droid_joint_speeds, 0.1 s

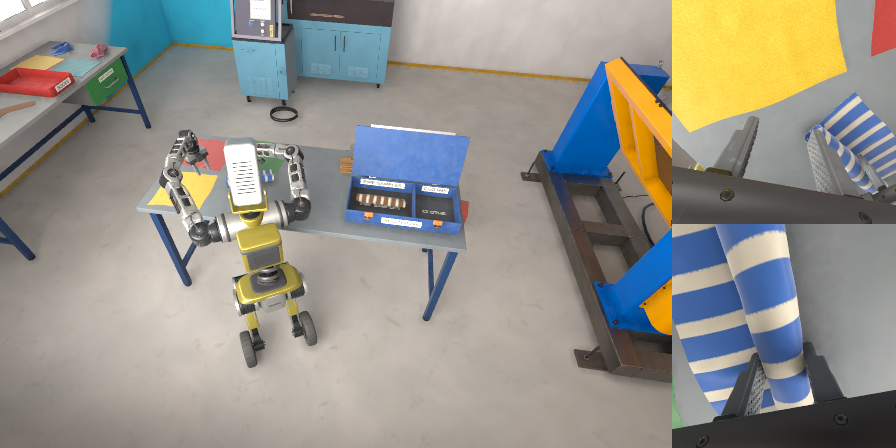R joints 110 15 -114 72 -66 79 148, 523 -74 21, 0 -1 -100, -99 13 0, 37. L joints 115 16 -118 46 -49 94 50, 566 153 122, -9 -15 -98, 43 -90 10, 50. Torso joints 231. Base. Camera -1125 105 1386, 63 -27 -73, -37 -93 2

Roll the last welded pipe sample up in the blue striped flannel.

[0.09, 0.14, 0.00, 0.41, -0.03, -0.08, 0.24, 0.69, 0.00, -0.01, 0.00, -0.01, 0.00, 0.00, 0.00, 0.55, 0.000, 0.000, 0.000, 0.00]
